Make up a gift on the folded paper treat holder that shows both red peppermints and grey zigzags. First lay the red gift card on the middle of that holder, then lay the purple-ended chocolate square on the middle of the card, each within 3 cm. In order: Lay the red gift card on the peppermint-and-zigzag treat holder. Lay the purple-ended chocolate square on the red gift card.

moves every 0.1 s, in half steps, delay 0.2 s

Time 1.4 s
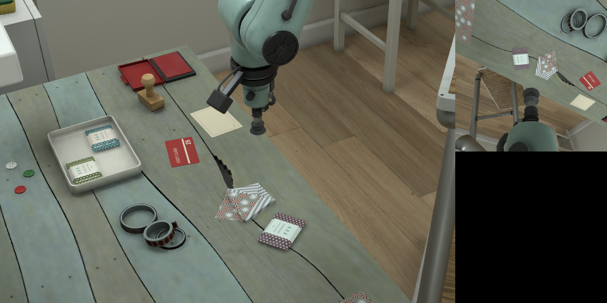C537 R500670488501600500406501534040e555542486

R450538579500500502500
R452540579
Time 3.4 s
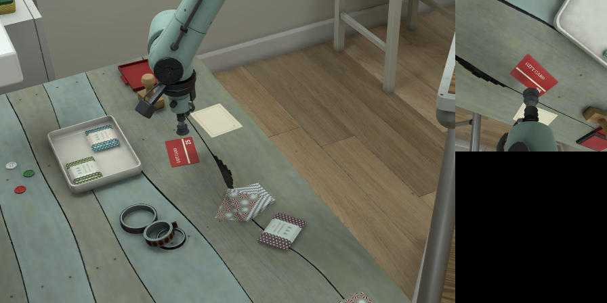C537 R466706539500600500406500534040e524584522

R502500502
R498512502
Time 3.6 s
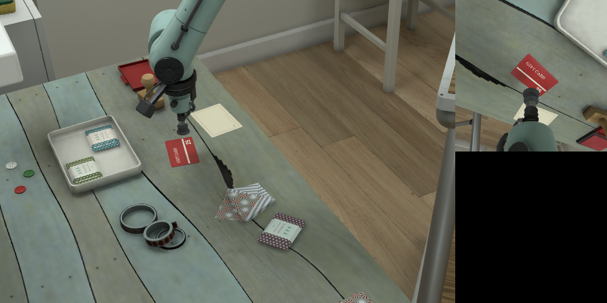C537 R466706539500600500406500534040e524584521

R494526502
R492536502
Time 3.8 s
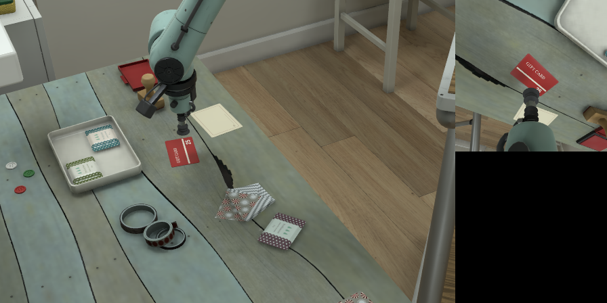C537 R466707539500600500406500534040e524584522

R494538502
R496534500
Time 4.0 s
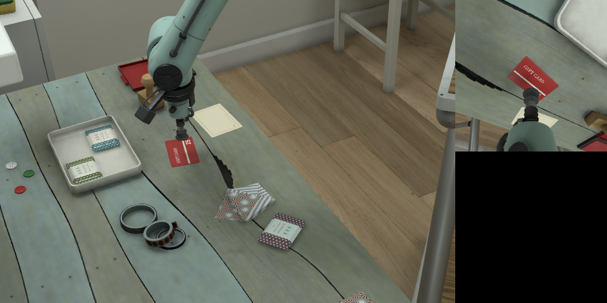C537 R465710539500600500406500534040e523587522

R498528500
R500520502
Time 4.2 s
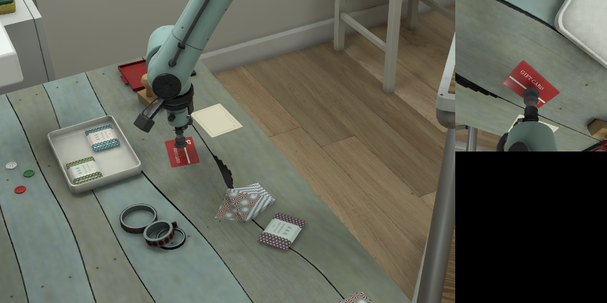C537 R464715540500600500406500534040e522591522

R502514502
R502506500
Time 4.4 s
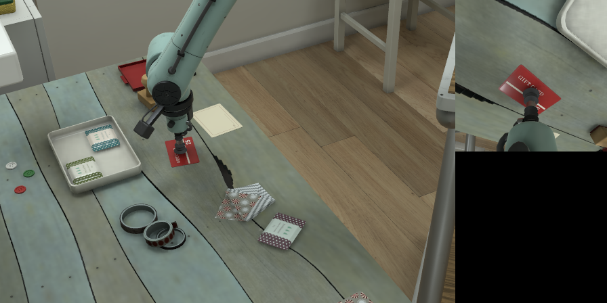C537 R464718539500600500406500534040e521595522

hold
hold
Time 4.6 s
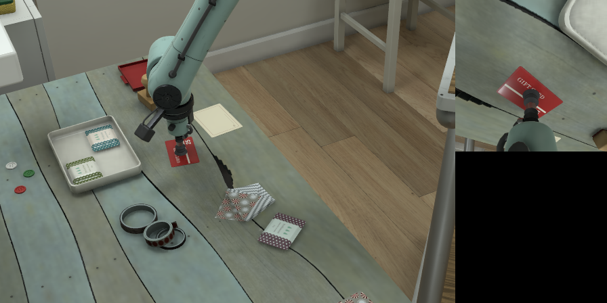C537 R464719540500600500406500534040e521596522

R502500500500500500460
hold
hold
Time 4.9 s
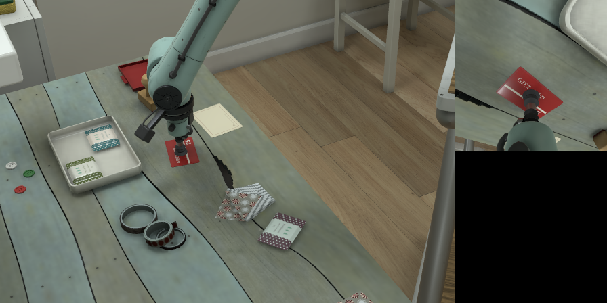C537 R464719540500600500406500534040e521596522

hold
hold
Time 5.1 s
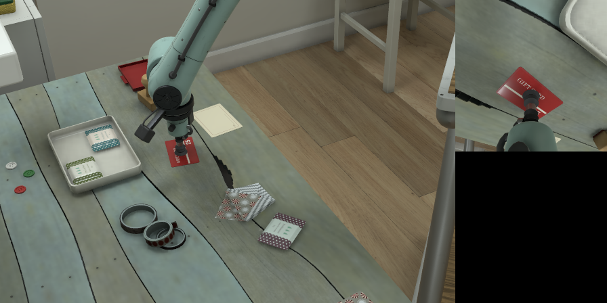C537 R464719540500600500406500534000e521596522

hold
hold
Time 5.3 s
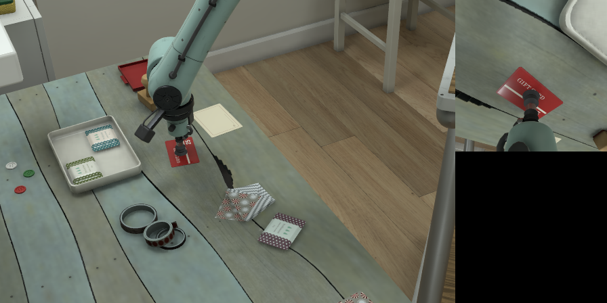C537 R464720539500600500406500534000e521597522

hold
R502480500
R504458498
R511438487
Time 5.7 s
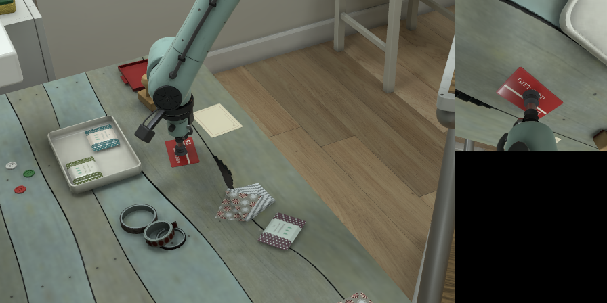C537 R464720539500600500406500534000e521597522

R525432473
R539444452
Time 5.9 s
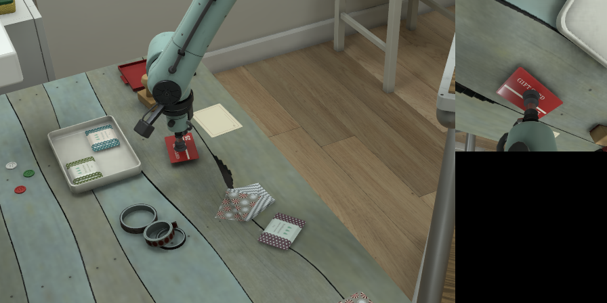C537 R464715539500600500406500534000e521593522

R551468435
R558488425
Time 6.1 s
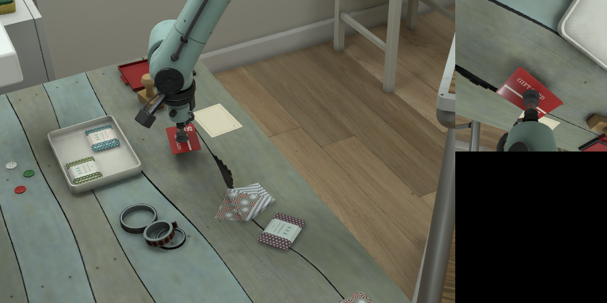C537 R466708536500600500406500534000e523585520

R560500425
R560506425
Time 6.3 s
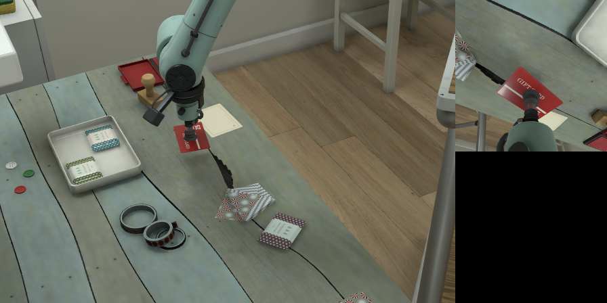C537 R471705529500600500406500534000e525579514

R560506425
R554504431
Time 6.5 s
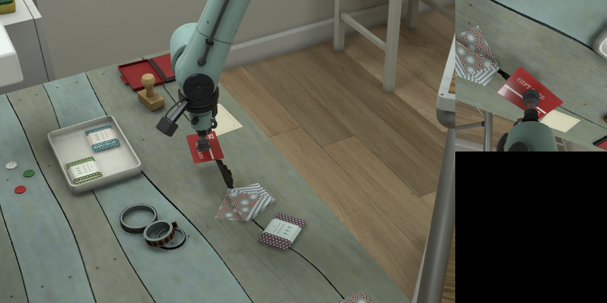C537 R478705521500600500406500534000e527575508

R547504441
R536502454
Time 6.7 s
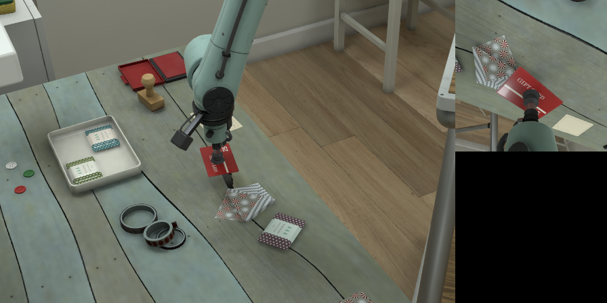C537 R484706512500600500406500534000e528573501

R526500467
R515500483
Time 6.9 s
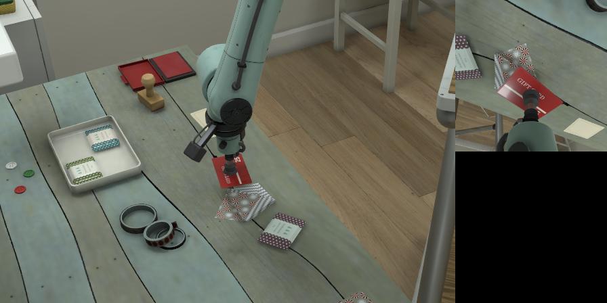C537 R489706506500600500406500534000e529572495

hold
hold
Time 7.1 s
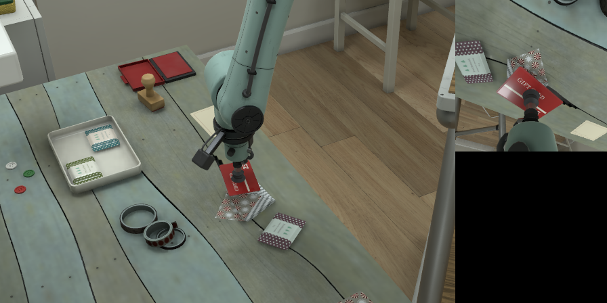C537 R492707502500600500406500534000e530571492

hold
hold
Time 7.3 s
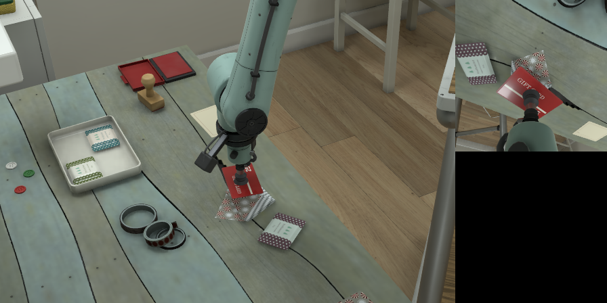C537 R493707501500600500406500534000e530571491

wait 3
R504516500
R508534498
R508540498
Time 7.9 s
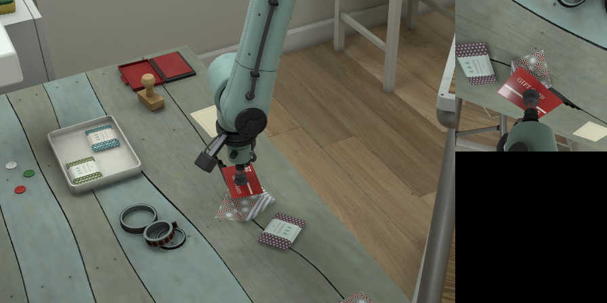C537 R493707501500600500406500534000e530571491

R506536500
R504528500
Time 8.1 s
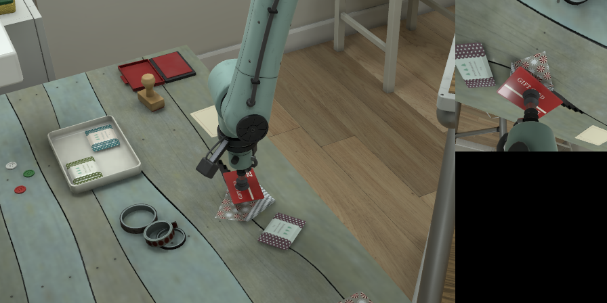C537 R493711501500600500406500534000e529575491

R502518500498500502530
R502508500
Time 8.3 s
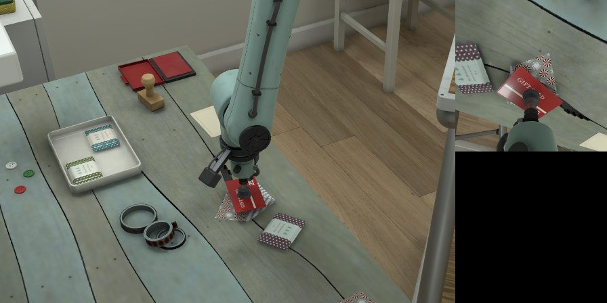C537 R494715501500600500406500534000e527578490

R502502502500500500500
hold
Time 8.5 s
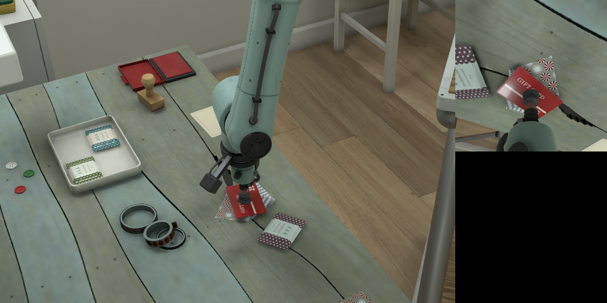C537 R494718500500600500406500534000e527580490

hold
hold
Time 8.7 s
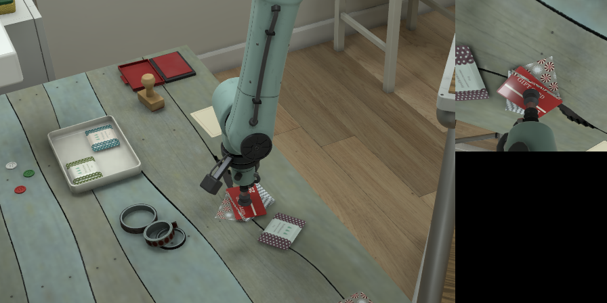C537 R494718500500600500406500534040e526581490

R502498500
hold
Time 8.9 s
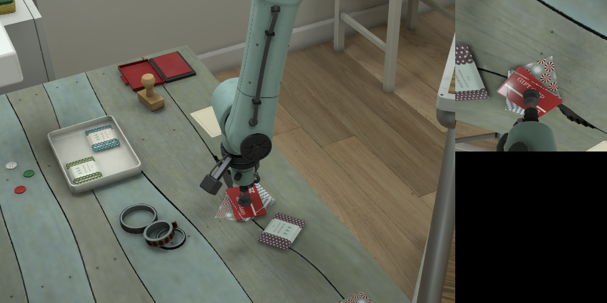C537 R494718500500600500406500534040e526581490

hold
R502480500
R504462498
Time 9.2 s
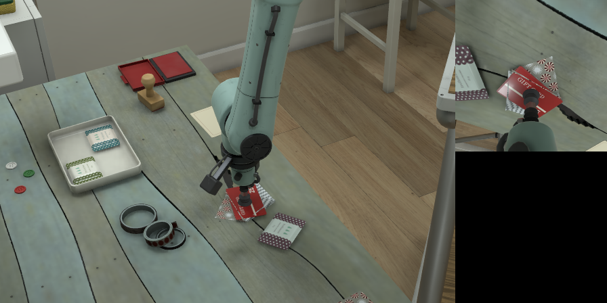C537 R494718500500600500406500534040e526581490

R511446489
R521440475
